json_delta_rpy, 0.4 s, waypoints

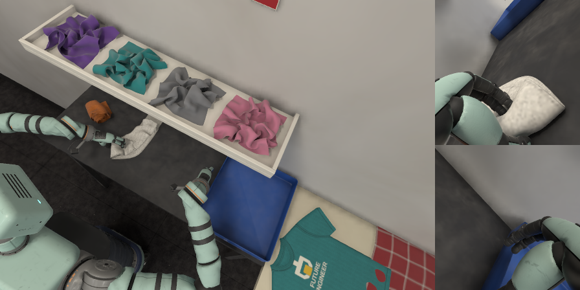R 556 -338 907, 9 0 -100, 100 0 9, 68, tips 12 -1 105, 18 79 105, 3 79 105. L 535 76 818, 14 -21 -97, -52 81 -25, 36, tips 13 -15 104, 18 -63 105, 3 -63 105. Base. Camera 281 -426 1776, 45 11 -89, 45 -89 12

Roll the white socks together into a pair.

{"right": {"position": {"x": 0.4, "y": 0.0, "z": -0.2}, "thumb": {"thumb_x": 0.1, "thumb_y": 0.1, "thumb_z": 0.0}, "index": {"index_x": 0.0, "index_y": 0.2, "index_z": 0.0}, "middle": {"middle_x": 0.0, "middle_y": 0.2, "middle_z": 0.0}}, "left": {"position": {"x": 2.9, "y": -4.3, "z": 0.3}, "rotation": {"roll": -5.3, "pitch": -3.9, "yaw": 0.1}, "grip": 0.31, "thumb": {"thumb_x": 0.0, "thumb_y": -4.0, "thumb_z": 0.0}, "index": {"index_x": 0.0, "index_y": 7.3, "index_z": 0.0}, "middle": {"middle_x": 0.0, "middle_y": 7.8, "middle_z": 0.0}}}
